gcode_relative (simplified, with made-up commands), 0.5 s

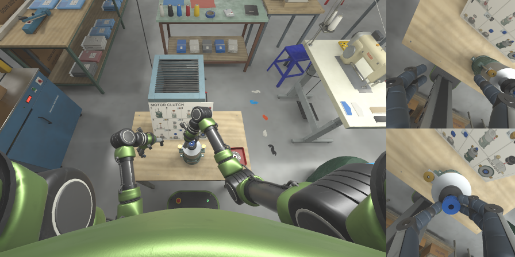R 428 10 991, 0 0 -100, 73 -68 0, 29, tips 0 -24 145, 12 22 146, -12 23 146. L 378 220 1025, 0 0 -100, 51 -86 0, 89, tips 0 54 145, 12 -53 146, -12 -53 146. Base. Head 0 63. Camera 97 1 1824, 45 0 -89, 0 -100 0

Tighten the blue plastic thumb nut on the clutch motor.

T1 G91 G1 X0.8 Y0.7 Z-0.4 A-0.2 B-0.1 C-44.9 S9.3
T1 M100 (thumb) 0.0 14.9 -5.4
T1 M100 (index) 0.0 -10.8 -2.7
T1 M100 (middle) 0.0 -9.7 -2.5
T2 G91 G1 X-0.4 Y0.2 Z0.1 A0.0 B0.0 C0.0 S89.4
